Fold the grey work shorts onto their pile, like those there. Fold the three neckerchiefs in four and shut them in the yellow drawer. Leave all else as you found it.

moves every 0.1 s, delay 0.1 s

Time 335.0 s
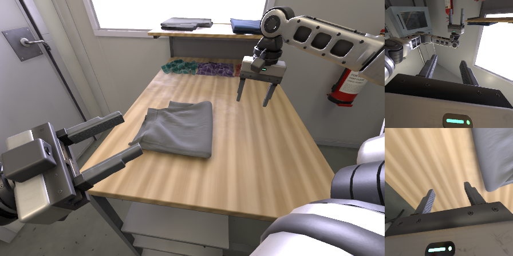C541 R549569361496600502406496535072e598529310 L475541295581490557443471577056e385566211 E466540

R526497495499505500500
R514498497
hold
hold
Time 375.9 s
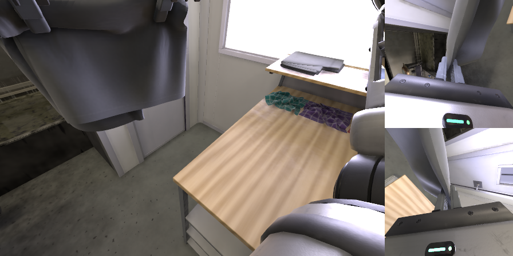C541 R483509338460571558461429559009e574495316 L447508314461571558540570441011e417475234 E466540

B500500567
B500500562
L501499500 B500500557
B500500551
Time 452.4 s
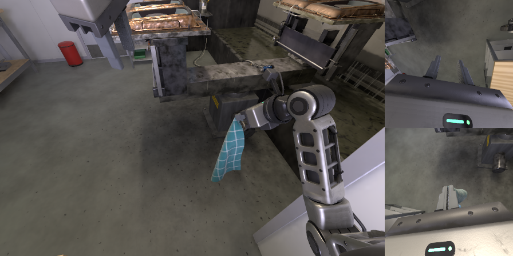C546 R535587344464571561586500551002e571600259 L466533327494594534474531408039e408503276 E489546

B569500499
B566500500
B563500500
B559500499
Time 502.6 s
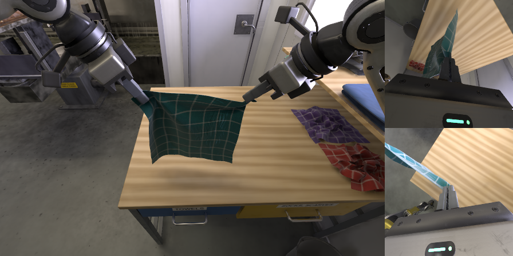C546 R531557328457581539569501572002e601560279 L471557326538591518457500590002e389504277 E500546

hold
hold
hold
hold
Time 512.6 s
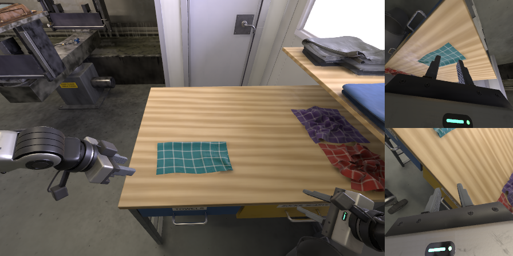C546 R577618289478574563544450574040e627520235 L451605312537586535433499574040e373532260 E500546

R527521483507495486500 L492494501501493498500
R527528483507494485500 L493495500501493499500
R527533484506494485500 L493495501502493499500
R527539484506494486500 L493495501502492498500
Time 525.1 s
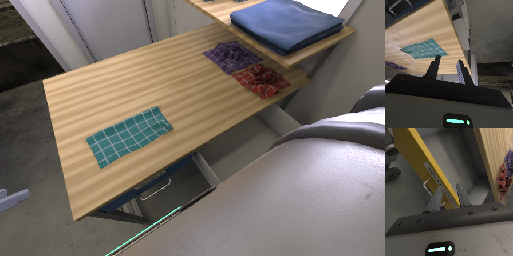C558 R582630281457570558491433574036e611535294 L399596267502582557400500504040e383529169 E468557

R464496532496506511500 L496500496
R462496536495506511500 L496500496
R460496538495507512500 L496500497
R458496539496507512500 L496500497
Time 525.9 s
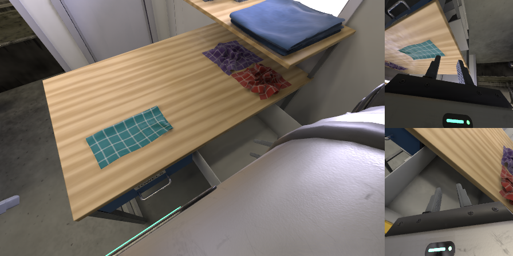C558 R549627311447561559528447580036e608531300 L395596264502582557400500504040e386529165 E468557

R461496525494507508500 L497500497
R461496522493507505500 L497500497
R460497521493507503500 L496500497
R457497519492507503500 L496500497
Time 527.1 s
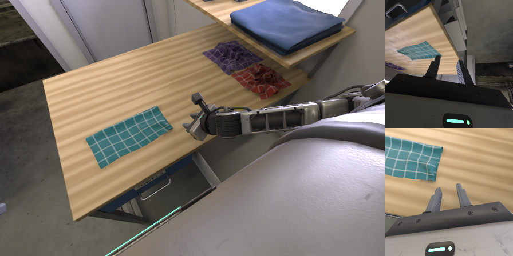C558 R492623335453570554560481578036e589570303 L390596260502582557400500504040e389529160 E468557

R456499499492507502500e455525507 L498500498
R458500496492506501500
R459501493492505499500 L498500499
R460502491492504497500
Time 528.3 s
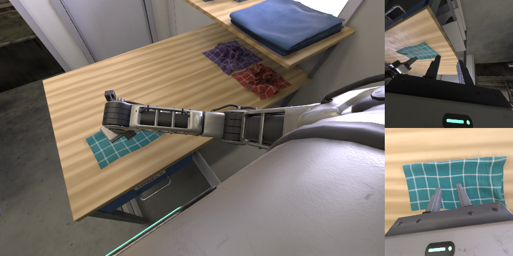C558 R437624325471589536576498565036e524585303 L389597259502582557400500504040e390529159 E468557

R457502478493504496500 L500500500
R461502479494504496500
R467502480495503496500
R476503484496502497500
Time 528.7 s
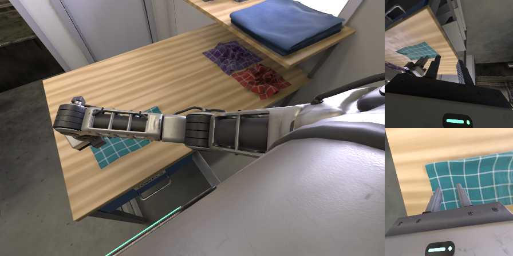C558 R419625316479594528579500561036e502578296 L389597259502582557400500504040e390529159 E468557

R483502488497501498500e480483493 L500500500
R491501494e490490499
Re498496501
hold
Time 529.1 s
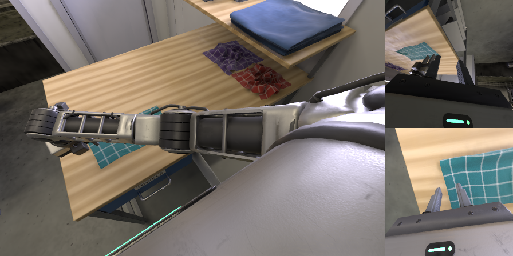C558 R411625311483596524580499560036e492571292 L389596259502582557400500504040e390529159 E468557

hold
hold
hold
E509498
E532492
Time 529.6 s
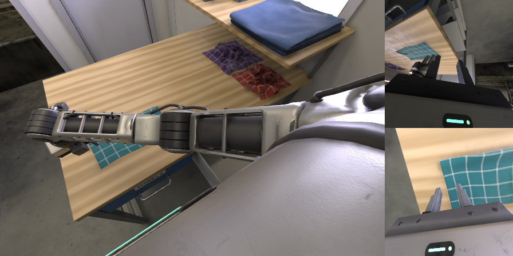C558 R411626310483596524580500560036e492571292 L388597259502582557400500504040e390529159 E468557

E560485
E581480
E580480
E558486
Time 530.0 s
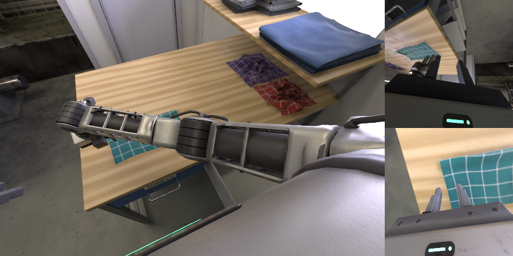C554 R433627328489596527592500539036e507572291 L398598284516582555404500528040e376530186 E482554

hold
hold
hold
hold
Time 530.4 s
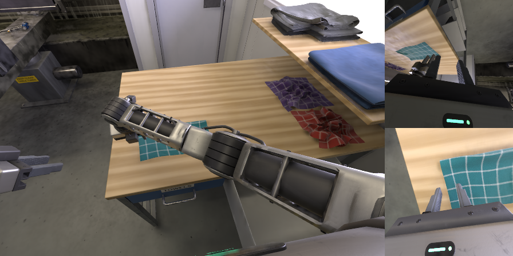C552 R448628336493596529597500524036e516573288 L408598297524582552409500542040e370531204 E491552

hold
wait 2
Re502497504
Re504492510
Re505489513
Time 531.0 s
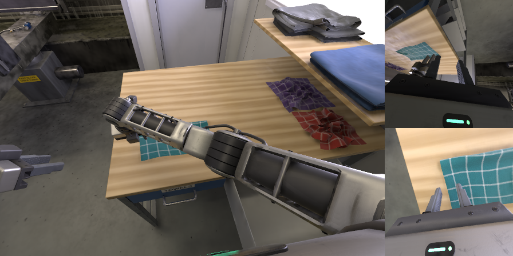C552 R448627337493596529597500524036e517572289 L408598298524582552410500543040e370531205 E491552

Re505488513
Re504487512
R500502500e503488510
R500511502e499495503
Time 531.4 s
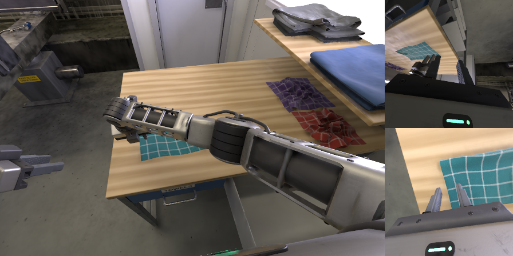C552 R449628337493596529597499524036e519568294 L408599298524582552410500543040e370531205 E491552

R501520504e495501496
R500523504
R500521503
R500513501
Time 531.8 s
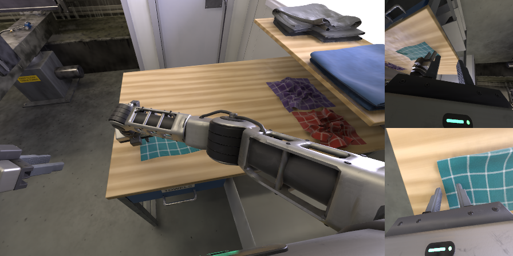C552 R449636338494596528597499524036e517567293 L408598298524582552410500543040e370531205 E491552

hold
hold
R502504501499500501496
R503504501499500501491
R504504501
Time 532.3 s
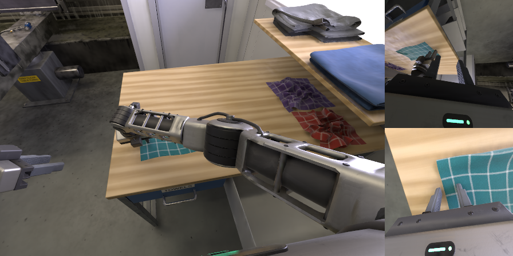C552 R448636339493596529597500524034e515567293 L408598298524582552410500543040e370531205 E491552

R503504500500501500495
R504504501
R504504501499500500495
hold
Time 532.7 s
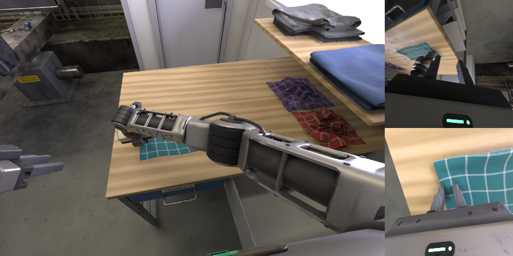C552 R449636339493595529597500524022e517567293 L408598298524582552410500543040e370531205 E491552

R504504500500500500496
R505504501
R504504501500500500495
R504504501
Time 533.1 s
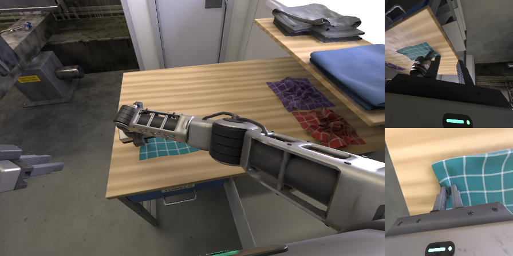C552 R450636339492595529597500524013e518568294 L408598298524582552410500543040e370531205 E491552

hold
hold
R502504500499501499495
hold
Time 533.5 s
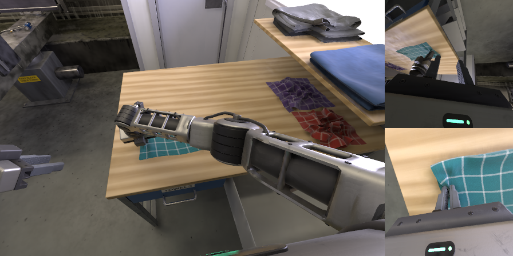C552 R451636339492595529597501524007e519568294 L408598298524582552410500543040e370531205 E491552

hold
hold
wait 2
R499503499500500500510
R497503499500500500529
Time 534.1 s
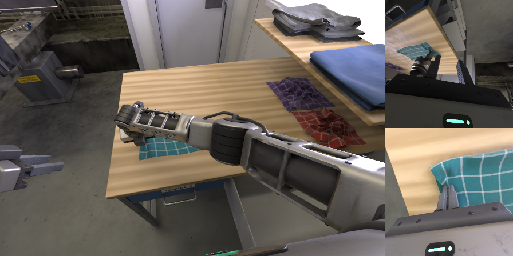C552 R451636339493596529597500524002e518568294 L408598298524582552410500543040e370531205 E491552

R496501498
R498499499500500499504
R498495500
R500492500
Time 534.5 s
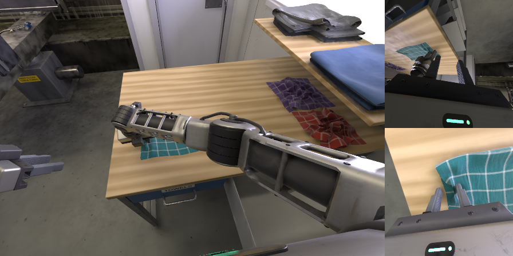C552 R449636338493596529597500524035e517567293 L408598298524582552410500543040e370531205 E491552

R502493501
R504498501
R507500501
R509501501
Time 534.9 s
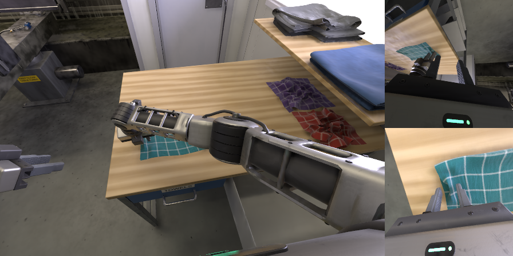C552 R450634339493596529597500524035e518567294 L408598298524582552410500543040e370531205 E491552

R508501502
R506502502
R503501500
hold
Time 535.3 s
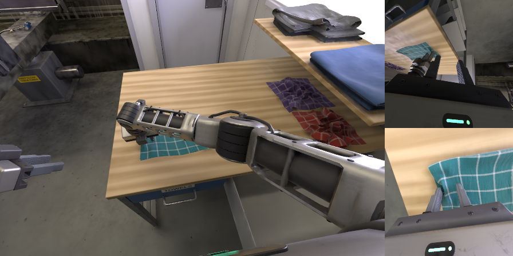C552 R453635339493596529597500524035e522568295 L408598298524582552410500543040e370531205 E491552

R501500500
hold
R500499500
R500493500
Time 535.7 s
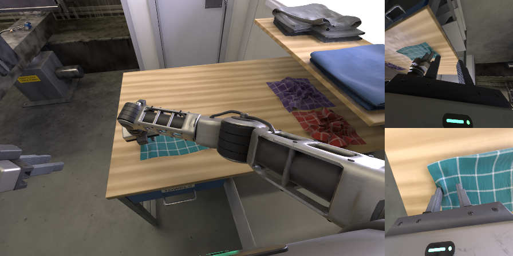C552 R454634339493596529597500524035e523569295 L408598298524582552410500543040e370531205 E491552

R501485500
R504480501499500500500
R508479502
R517484503497501499500
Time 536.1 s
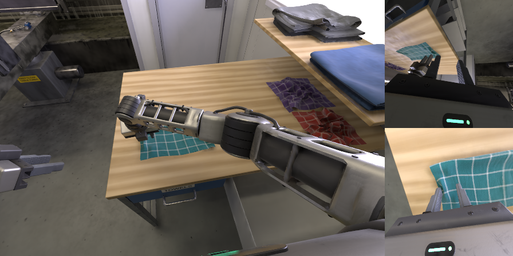C552 R455628340493596528597500524035e525568297 L408598298524582552410500543040e370531205 E491552

R527489503495501499500e524497512
R537493505494501499500
R544495507494502499500
R548497507494502498500
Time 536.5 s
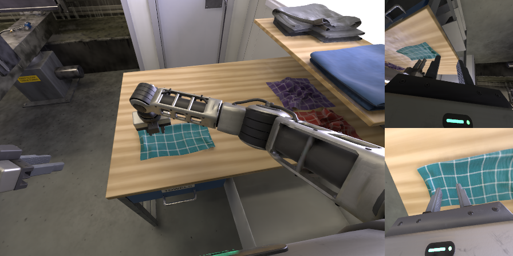C552 R468623341495597522597500522035e535567302 L408599298524582552410500543040e370531205 E491552

R549498507494501498500
R548500507493501498500
R548502507493502498500
R548506508493502499500
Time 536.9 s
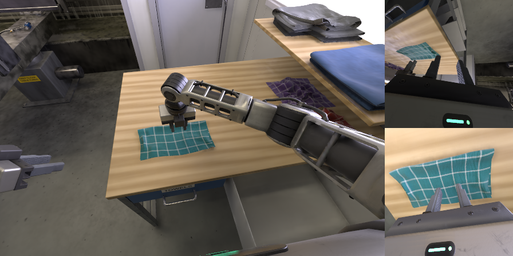C552 R488623344497599513598500520035e552568303 L408599298524582552410500543040e370531205 E491552

R548509508493502499500e531498499
R540513507493502498500
R529515505494501498500
R515521502496501499500
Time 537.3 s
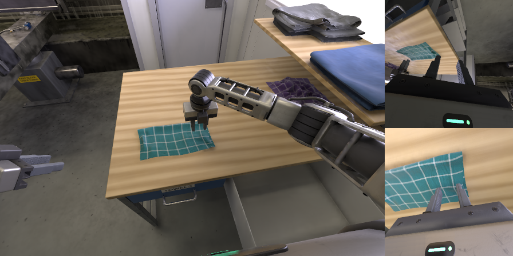C552 R506627347499600503598500517035e564568302 L408598298524582552410500543040e370531205 E491552

R505525501
R500524500
R499519499
R500510500
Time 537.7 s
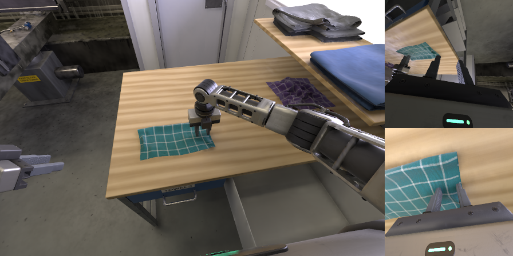C552 R509637347500600500599500517035e564570301 L408598298524582552410500543040e370531205 E491552

hold
hold
R500505500500500500496
hold
hold
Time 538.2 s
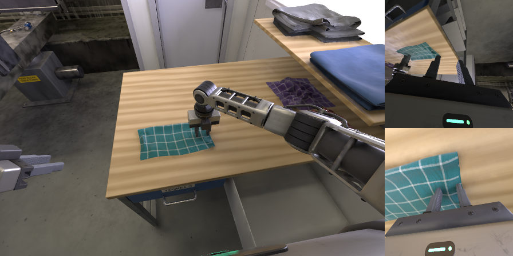C552 R509637348500600500599500517032e563571301 L408598298524582552410500543040e370531205 E491552

hold
R500504499499500500495
hold
R500504499500500501495
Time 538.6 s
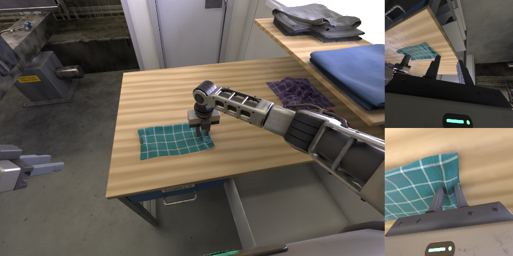C552 R509637348501600500599499517027e563571301 L408598298524582552410500543040e370531205 E491552

hold
R500505499500500500495
hold
R499505499499500500494
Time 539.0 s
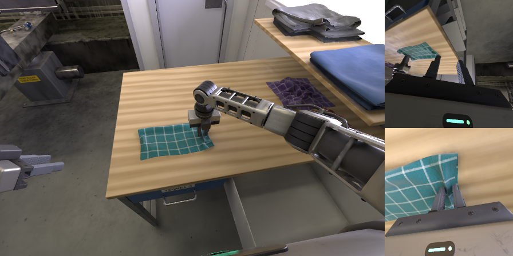C552 R509637348501600501599499517019e563571301 L408598298524582552410500543040e370531205 E491552

hold
R499504499500500501496
hold
R499505499500500501497
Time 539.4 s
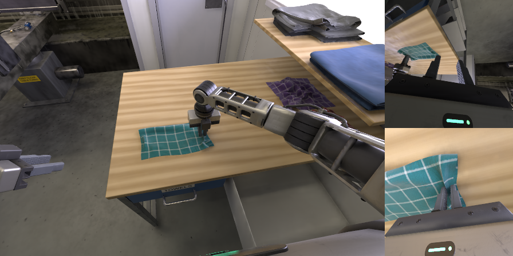C552 R509637348500600500599500517010e563571301 L408598298524582552410500543040e370531205 E491552

hold
R500505498499500500500
hold
hold
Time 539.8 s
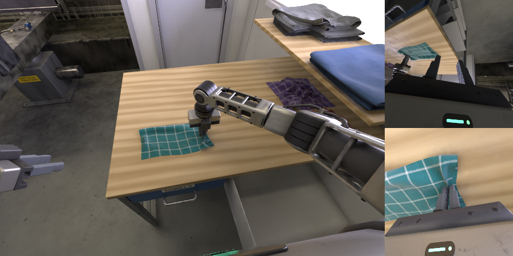C552 R509637348500600500599500517006e563571301 L408598298524582552410500543040e370531205 E491552

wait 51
R499497498
R499488498
R499475500500500500495
R498466500
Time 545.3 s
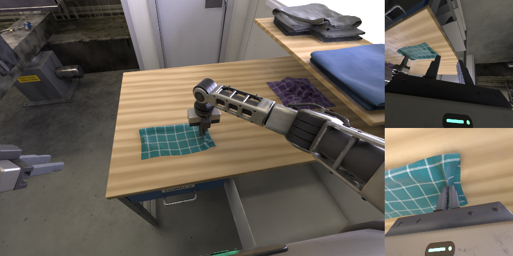C552 R509634347500600500599500517005e563570301 L408598298524582552410500543040e370531205 E491552

R496463499
R494464498e503486507
R492465497e501485508
R491466496
